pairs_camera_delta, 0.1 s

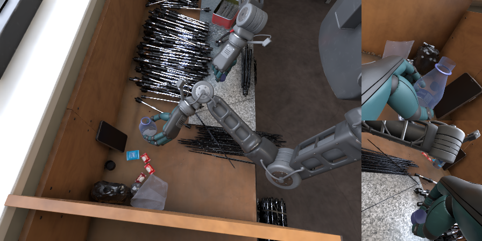R 159 -169 812, 1 40 92, -74 62 -26, 14, tips 15 26 124, 15 65 126, 7 44 63, -10 43 56. L -109 31 720, -86 16 48, 4 -92 39, 42, tips 15 -17 124, 21 -74 125, 4 -74 125, -12 -72 122. Base. Camera 775, 0 -39 -92

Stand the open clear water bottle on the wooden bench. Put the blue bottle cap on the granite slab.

R: position x=+12 y=+24 z=+29 rotation rx=+0.1 ry=-0.1 rz=+0.0 grip=-13 thumb thumb_x=+1 thumb_y=+15 thumb_z=-4 index index_x=+3 index_y=-17 index_z=-5 middle middle_x=+0 middle_y=+1 middle_z=+0 ring ring_x=+0 ring_y=+1 ring_z=+0 | L: position x=-3 y=+10 z=+9 rotation rx=+0.0 ry=-1.6 rz=-3.7 grip=-15 thumb thumb_x=+1 thumb_y=-31 thumb_z=-8 index index_x=+0 index_y=+18 index_z=-4 middle middle_x=+0 middle_y=+10 middle_z=-2 ring ring_x=+1 ring_y=+4 ring_z=-1 | base forward=+0 left=+0 turn_left=+0.0
